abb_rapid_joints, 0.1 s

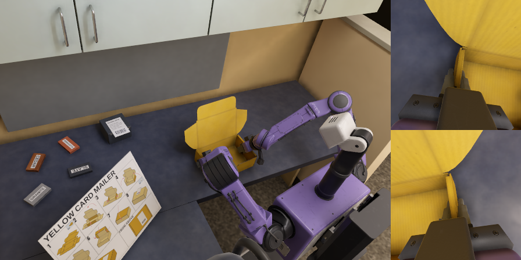R joints 135 20 45 120 -84 -61 119, 500 -82 25, 53 -4 -85, -8 -100 0, 13. L joints 147 23 27 123 -93 -37 100, 524 152 32, 56 -4 -83, -8 -100 0, 13. Torso joints 538. Base. Camera -154 815 1188, 53 -47 -71, -57 -81 11
T_ROB_R: MoveAbsJ [134.6,19.9,45.4,120.0,-83.6,-60.6,119.0], vmax, fine, tool0;
T_ROB_R: g_MoveTo 13.3;
T_ROB_L: MoveAbsJ [146.8,22.9,26.9,123.4,-93.0,-37.0,100.4], vmax, fine, tool0;
T_ROB_L: g_MoveTo 13.5;
Set_torso [537.6];
Set_base [0.0,0.0,0.0];

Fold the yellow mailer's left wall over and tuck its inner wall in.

T_ROB_R: MoveAbsJ [134.6,19.1,44.7,120.6,-87.1,-60.6,122.2], vmax, fine, tool0;
T_ROB_R: g_MoveTo 3.7;
T_ROB_L: MoveAbsJ [144.5,22.3,26.3,123.5,-99.1,-36.3,105.7], vmax, fine, tool0;
T_ROB_L: g_MoveTo 8.2;
Set_torso [536.1];
Set_base [-0.1,0.0,0.0];
